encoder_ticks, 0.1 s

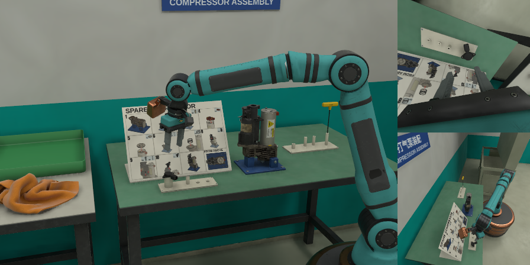R joints -57 14 88 -6 70 38, 500 624 913, 16 5 -99, -35 94 0, 49. Camera -814 1163 1444, 85 -42 -32, -44 -90 0
1404,2203,3054,1977,2847,2477,49

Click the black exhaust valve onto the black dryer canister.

1392,2230,3086,1969,2788,2511,49
